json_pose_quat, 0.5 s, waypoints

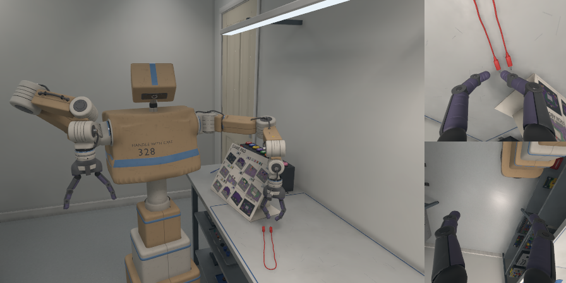R 338 -320 270, 0 0 -100, 0 100 0, 126, tips 0 -74 146, 0 74 147. L 431 383 72, -1 0 -100, -78 -62 0, 18, tips 0 18 146, 0 -17 147. Base. Camera 1306 -363 699, -86 44 -25, 46 89 0
{"right": {"position": [0.338, -0.320, 0.270], "rotation": [0.001, 0.000, -1.000, 0.000], "gripper": 0.126, "thumb": [0.000, -0.074, 0.146], "index": [0.000, 0.074, 0.147]}, "left": {"position": [0.431, 0.383, 0.072], "rotation": [0.000, 0.901, -0.435, -0.003], "gripper": 0.018, "thumb": [0.000, 0.018, 0.146], "index": [0.000, -0.017, 0.147]}, "base": [0.000, 0.000, 0.000]}

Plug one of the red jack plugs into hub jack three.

{"left": {"position": [0.427, 0.381, 0.014], "rotation": [0.000, 0.914, -0.407, -0.002]}}
